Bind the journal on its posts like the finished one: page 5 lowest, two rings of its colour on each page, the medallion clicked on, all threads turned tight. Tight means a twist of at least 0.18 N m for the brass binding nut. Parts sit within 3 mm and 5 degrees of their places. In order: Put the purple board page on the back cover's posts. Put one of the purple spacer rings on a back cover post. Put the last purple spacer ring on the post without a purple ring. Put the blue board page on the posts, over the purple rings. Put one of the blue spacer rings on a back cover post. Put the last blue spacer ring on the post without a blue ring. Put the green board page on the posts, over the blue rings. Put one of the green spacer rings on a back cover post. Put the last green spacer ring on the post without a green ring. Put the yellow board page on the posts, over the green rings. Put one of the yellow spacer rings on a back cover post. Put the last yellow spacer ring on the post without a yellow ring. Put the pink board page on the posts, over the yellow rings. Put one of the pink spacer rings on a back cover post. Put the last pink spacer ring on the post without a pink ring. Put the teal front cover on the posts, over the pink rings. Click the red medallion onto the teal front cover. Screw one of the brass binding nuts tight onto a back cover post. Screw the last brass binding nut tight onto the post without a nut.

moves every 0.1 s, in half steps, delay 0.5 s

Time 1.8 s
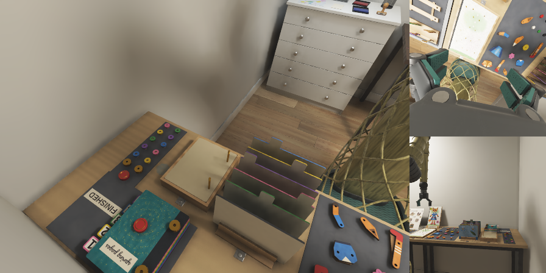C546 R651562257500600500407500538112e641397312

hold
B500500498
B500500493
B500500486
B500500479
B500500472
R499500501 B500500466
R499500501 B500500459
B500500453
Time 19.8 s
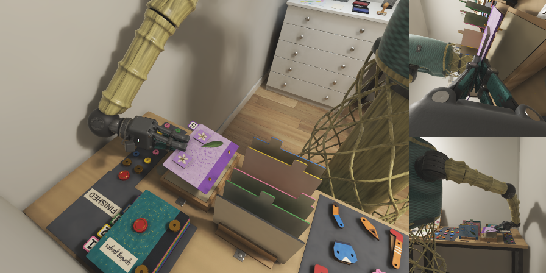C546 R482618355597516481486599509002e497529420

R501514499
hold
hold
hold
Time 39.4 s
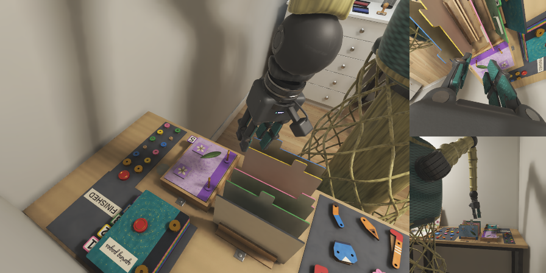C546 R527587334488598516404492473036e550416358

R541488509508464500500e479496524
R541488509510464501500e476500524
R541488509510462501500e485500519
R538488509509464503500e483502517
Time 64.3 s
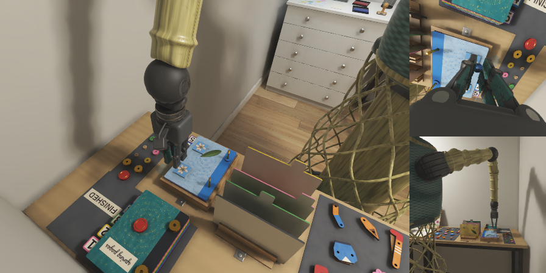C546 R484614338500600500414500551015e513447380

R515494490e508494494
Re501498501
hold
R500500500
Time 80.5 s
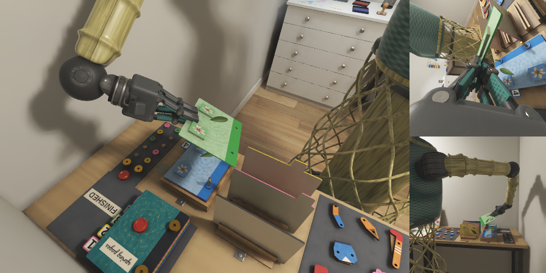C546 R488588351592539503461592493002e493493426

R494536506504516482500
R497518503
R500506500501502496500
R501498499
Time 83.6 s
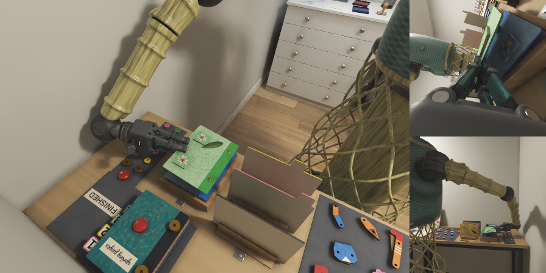C546 R482619355598511481490599506002e498533419

R501524499
R503514500
hold
hold
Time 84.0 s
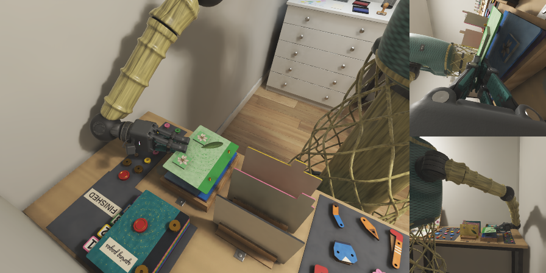C546 R482621355598511481490599506002e499536418

R494494503506500508510e492484514
R489488506512500517500
R483486512514500525500
R482492513517500528500
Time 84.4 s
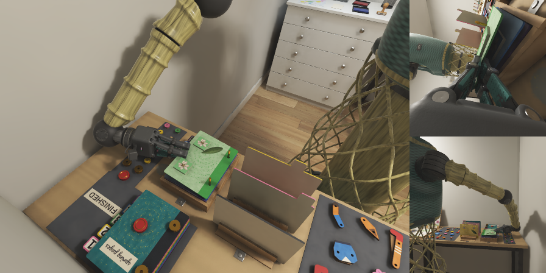C546 R482626355598511481490599506002e501539416

R480494512519500529500
R480494512519500532500
R480492512519500532500
R479492513519500532500
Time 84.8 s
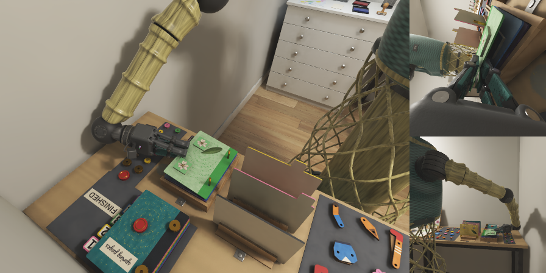C546 R481624356596520481482598512016e498531420

R480494514519500532500
R480494514519500532518
R488498521515502534500
R495500528512502534500
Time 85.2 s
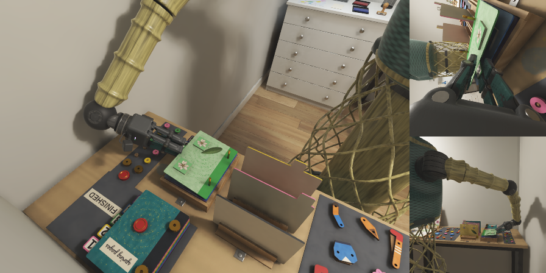C546 R477623358589543486461589524016e494515423

R500500537509504534500
R503502540506504537500
R505502541506506537500
R506502540505506535500
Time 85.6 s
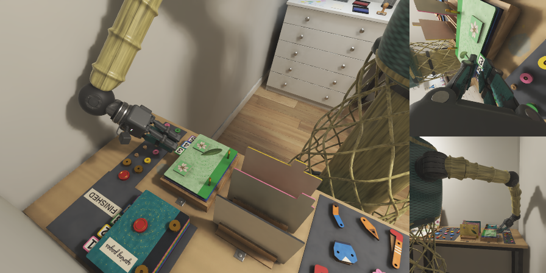C546 R472622362576564492442573536019e493500426

R505502541505504535500
R505502541506504537500e511430508
R503502540506506537500e513432493
R503502540506506534500
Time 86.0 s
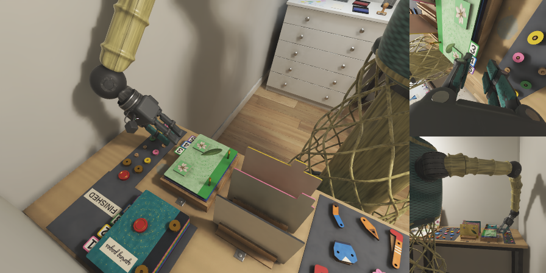C546 R472623370557582495426553542034e493483433

R505502541506506534500
R505500538506504534500
R505500532505504530500
R502498524505504524500
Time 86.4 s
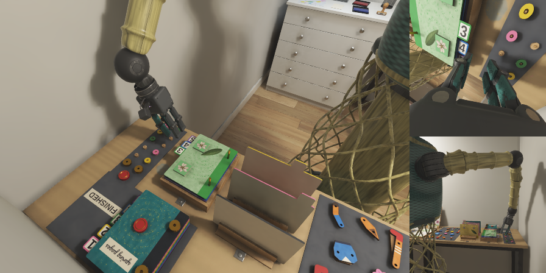C546 R473624378532595496417530546034e495468435

R500498514
hold
hold
hold
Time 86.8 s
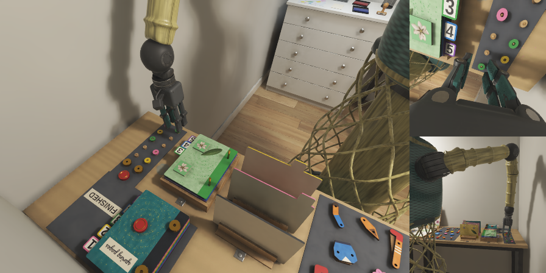C546 R474625387508600498414508551034e499455422

hold
hold
R501500499
hold
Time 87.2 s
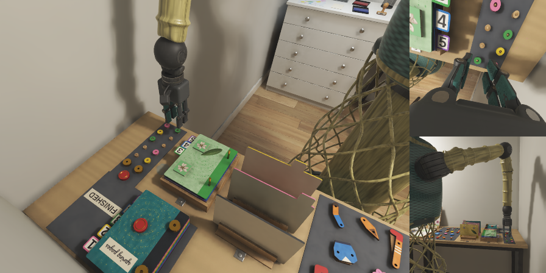C546 R474624390500600500415500552034e501452415

hold
R500500500
hold
hold
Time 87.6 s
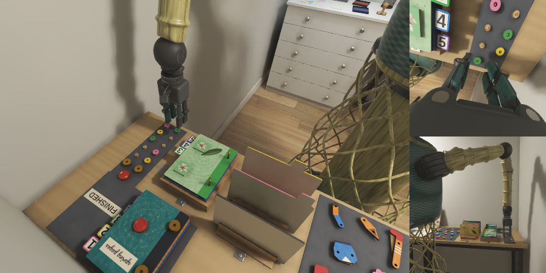C546 R474624389500600500415500552034e501452415

R501520501501500501493
R503538500
R503544500
R500536500
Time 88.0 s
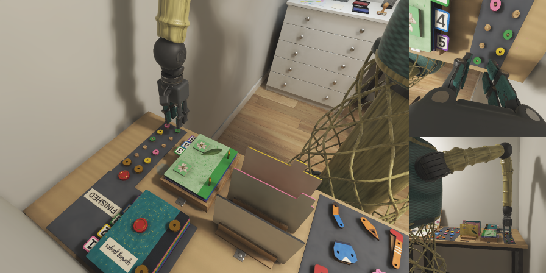C546 R474625390500600500415500552034e501453415

R501530501
R503524500
R501514499
hold
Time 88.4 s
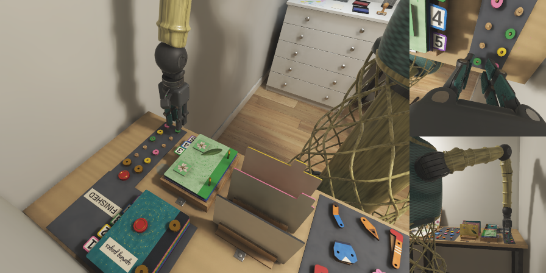C546 R475630390500600501414500552027e500458411

hold
R500498500499500501485
hold
hold
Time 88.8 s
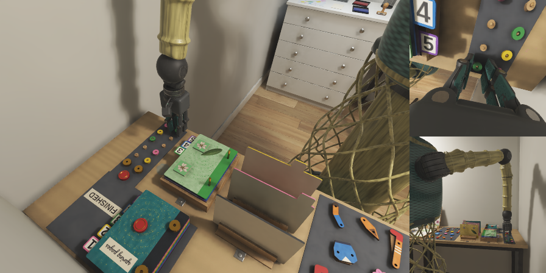C546 R475636390500600501414500552027e498463410

hold
hold
hold
hold
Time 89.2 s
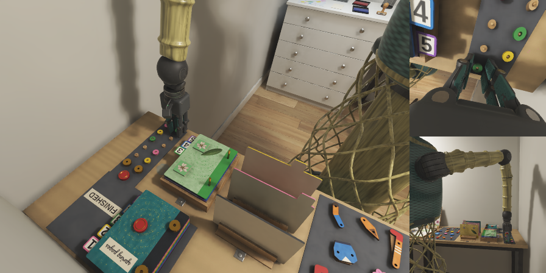C546 R475636390499600500415499552017e498463410

R503472497
R507444493
R528432474
R552436456
R566444438
R571454433501500499500
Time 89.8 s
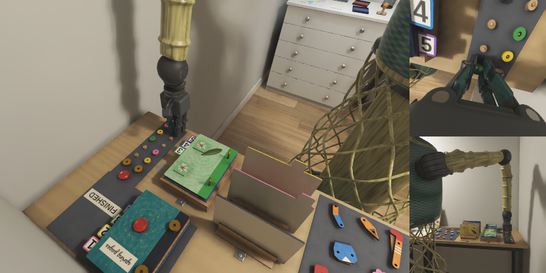C546 R475636390499600500415499552015e499461410

R574464430
R576468431
R577470430
R577470430
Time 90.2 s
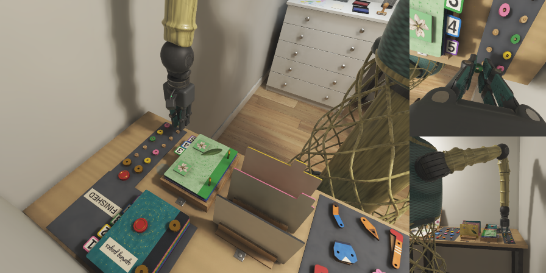C546 R482622383499600500415499552015e506447401

R570472434
R563476441
R548482457
R534488471
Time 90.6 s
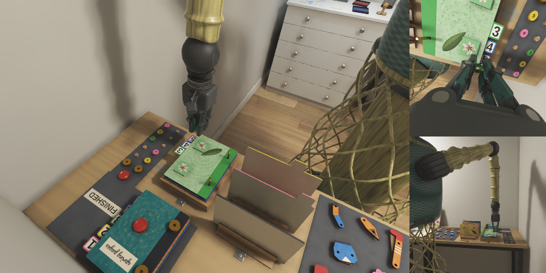C546 R498614368499600500415499552015e516438382

R514494486
R504498496
hold
hold
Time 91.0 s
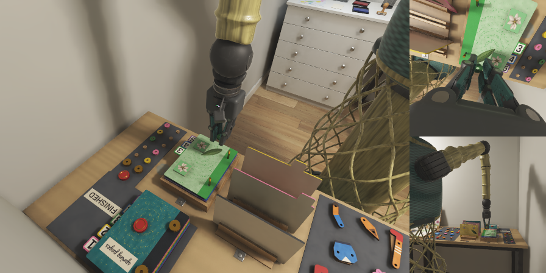C546 R513609355499600500415499552015e527432369

hold
hold
hold
hold
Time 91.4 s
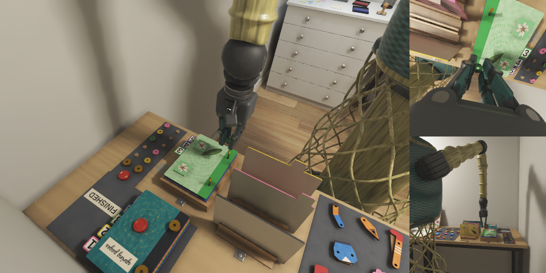C546 R516608352500600500415500552015e528432368

R503522497
R506542497
R506544497
R503532497
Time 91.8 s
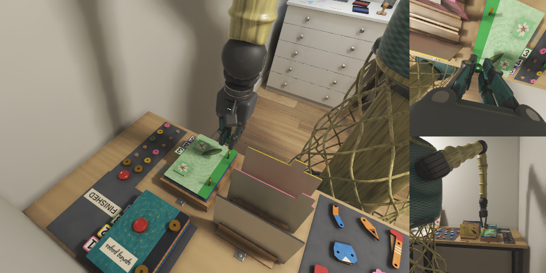C546 R516608352500600500414500552015e528432368

R503524500
R501518501
R500510500
R500504500
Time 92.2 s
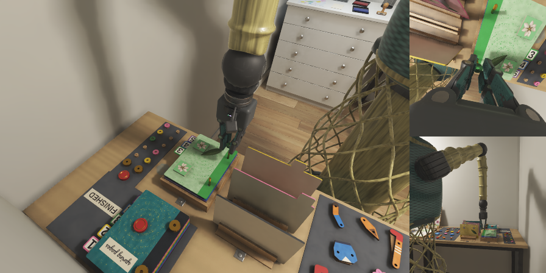C546 R516615351500600500414500552015e527438364

hold
hold
hold
hold
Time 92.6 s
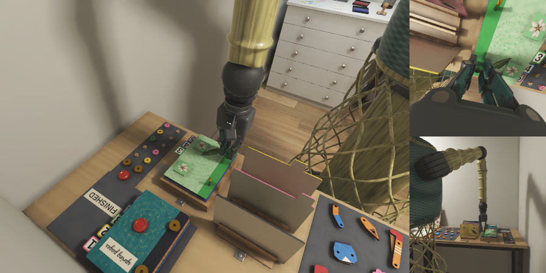C546 R517619352500600500415500552015e526442361

R500516500
R500530500
R500532500
R499522499
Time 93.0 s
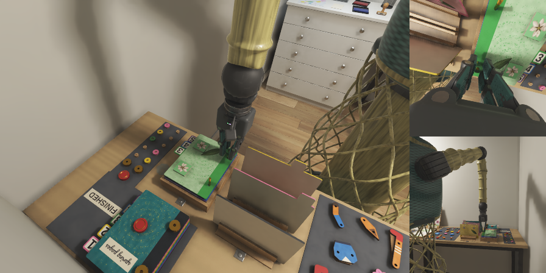C546 R517619352500600500415500552015e526442361

R500512500
R500502500500500500510
hold
hold
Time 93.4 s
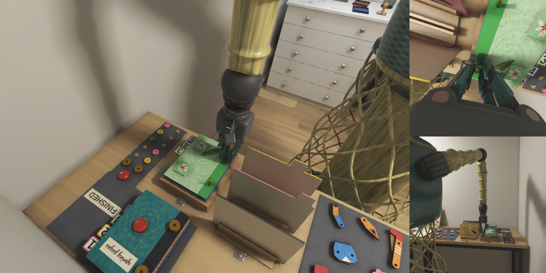C546 R517624352500600500415500552015e525446360

hold
hold
hold
R501474501
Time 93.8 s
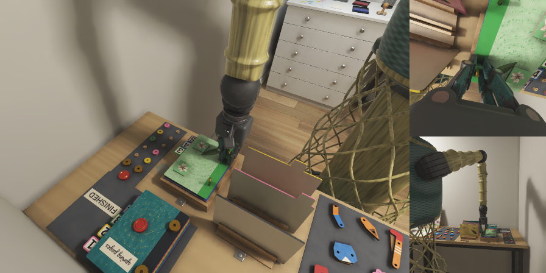C546 R517625352500600500415500552025e525448359

R500448500500500500509
R492430503
R479432510
R449464523
R421504535
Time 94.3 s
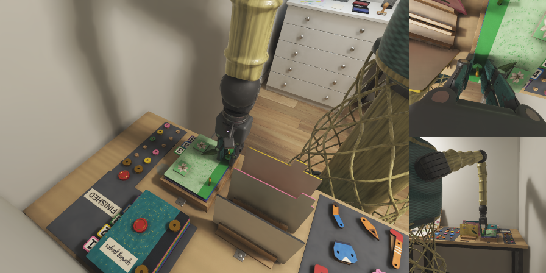C546 R517623352500600500415500552025e525446360

R409524539e436532583
R407524541e440536584
R410522541e447538580
R413522541e453538577
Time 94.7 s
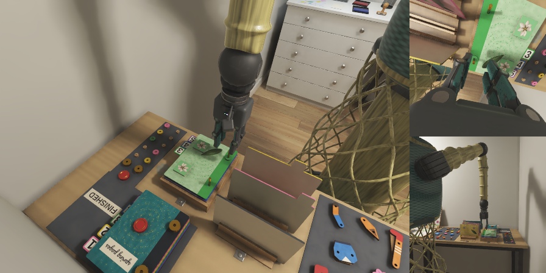C546 R511611354499600500414499552034e525435370

R411522539
R410522538
R410522538
R411522539
